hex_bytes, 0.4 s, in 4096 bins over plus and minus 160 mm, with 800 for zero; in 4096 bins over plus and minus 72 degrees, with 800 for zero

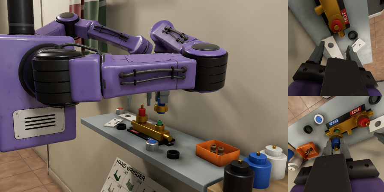R 65 198 904, 0 100 -1, -39 1 92, 24. L -13 245 1042, 0 100 0, -100 0 -7, 64. Base. Camera 347, 1 21 98, 100 -3 0

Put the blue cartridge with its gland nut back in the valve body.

8068107FB8008007E5D7F68E81D8E37F3802647506800800800
